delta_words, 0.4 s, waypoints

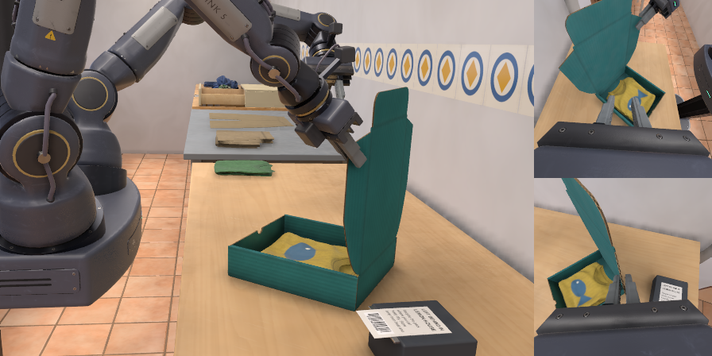R 148 174 833, 61 71 36, 51 0 -86, 8. L 148 125 1158, 9 71 -70, -99 0 -12, 30. Base. Camera 458, 1 25 97, 100 -3 0

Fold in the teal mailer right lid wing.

R left 3 down 2 away 12 cw 17 open 1 L right 0 B500500500
